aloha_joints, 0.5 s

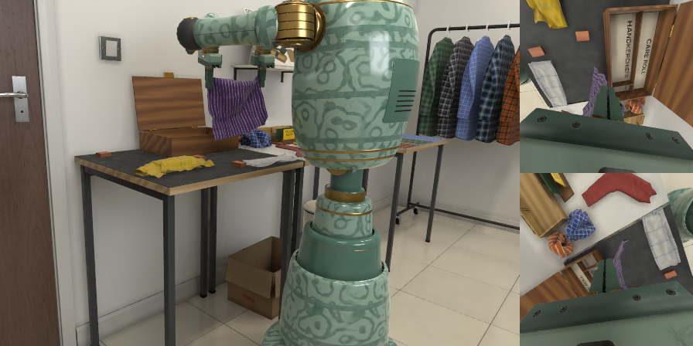R joints 110 30 -99 101 126 -112 33, 498 -149 1085, 16 -16 -97, -94 29 -20, 2. L joints 91 19 -75 78 114 -110 -15, 573 64 1074, 17 -14 -98, 93 -30 21, 2. Torso joints 358. Base. Camera -597 1108 1094, 64 -74 -22, -75 -66 4
[1.592, 0.329, -1.310, 1.362, 1.987, -1.913, -0.269, 0.02, 1.916, 0.530, -1.723, 1.760, 2.193, -1.948, 0.582, 0.02, 0.358, 0.000, 0.000, 0.000]

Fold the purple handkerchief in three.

[1.567, 0.324, -1.260, 1.333, 2.015, -1.940, -0.515, 0.03, 2.018, 0.472, -1.817, 1.874, 2.301, -1.910, 0.938, 0.03, 0.358, 0.000, 0.000, 0.000]
